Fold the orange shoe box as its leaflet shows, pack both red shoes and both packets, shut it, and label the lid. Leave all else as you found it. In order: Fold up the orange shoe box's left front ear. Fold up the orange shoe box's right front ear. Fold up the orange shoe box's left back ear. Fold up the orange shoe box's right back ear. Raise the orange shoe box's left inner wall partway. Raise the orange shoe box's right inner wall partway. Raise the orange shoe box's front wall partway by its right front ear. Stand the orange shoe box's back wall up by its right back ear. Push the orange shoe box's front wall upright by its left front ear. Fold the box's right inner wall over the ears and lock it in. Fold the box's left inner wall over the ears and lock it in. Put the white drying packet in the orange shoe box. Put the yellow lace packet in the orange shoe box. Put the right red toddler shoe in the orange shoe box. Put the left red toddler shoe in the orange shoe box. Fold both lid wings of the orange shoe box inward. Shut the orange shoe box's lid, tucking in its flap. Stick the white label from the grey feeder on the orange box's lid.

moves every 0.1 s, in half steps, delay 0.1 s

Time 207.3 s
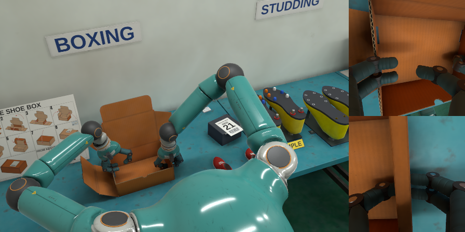C537 R483739474492597524594499533004t500490628i512511630m488511630e540631468 L435723460527595518590468530024t500521630i512480631m488480631e387668382

R498524499522500507500t500508495i500492496m500492496 Lm500499500
R497528500515500507500t500507496i500493496m500493497
R499530502507500503500t500506497i500494497m500493499
Rt500505498i500494498m500493499
Rt500504500i500494499m500494500
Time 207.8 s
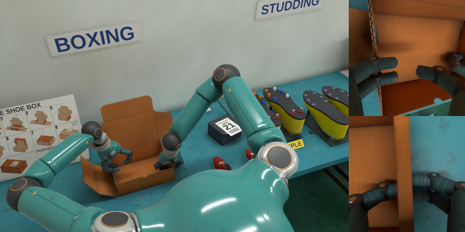C537 R482740474487592537594500533005t500490626i512512629m488512628e537631467 L435723460527594518590468530024t500521630i512480631m488481630e387669382

hold
Ri500495500 Li500501500
hold
R500524500500502497500t500502500i500497500m500497500 Lm500498501
R503524500501502496500t500499500i500499500m500499500
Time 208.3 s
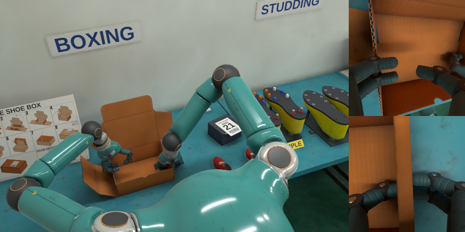C537 R482740474488592536595499533005t500490626i512512629m488512629e537631467 L435723460527595518590468530023t500521630i512481631m488481630e387669382

R503524500501502496500t500498500i500501500m500501500
Li500499500
hold
L500504500
hold
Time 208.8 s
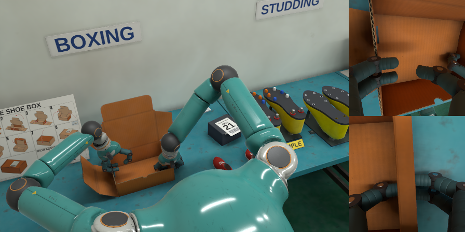C537 R482742474490593536595498532008t500488626i512514629m488514628e536632467 L435723460527595518590468530024t500521630i512481630m488480631e387669382

hold
R501514508514500501500e479504494 Lm500499501
R500512513525502504500t500501500
R500516510520502503500 Li500498501
hold
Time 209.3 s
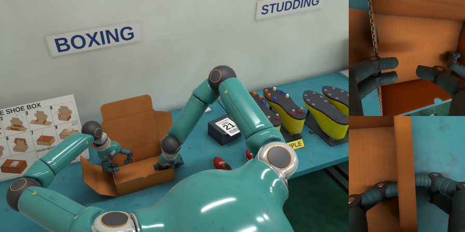C537 R482741475488589543595497531008t500488626i512514629m488514629e533631466 L435723460527595518590468530024t500521630i512480630m488480631e387669382

hold
R503520502
hold
R503520502508500499500t500497500i500502500m500502500
R502522501507500501500t500496500i500504500m500503500
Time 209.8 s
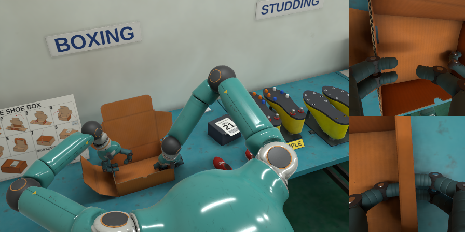C537 R482740475487589543595498532009t500488627i512514629m488515629e534631466 L435723460527595518590468530024t500521630i512480631m488480631e387669382

R502522501506500502500t500497500i500504499m500504499
R503508500493500497500i500502500m500502500e517514514
R505492497476500491500t500498501m500500501e537506517 Li500500501m500500501
R500484500481500495500t500496502i500500501m500500501e527496508 Lm500500501
R498490499t500496502i500500501m500500501 Lm500501500
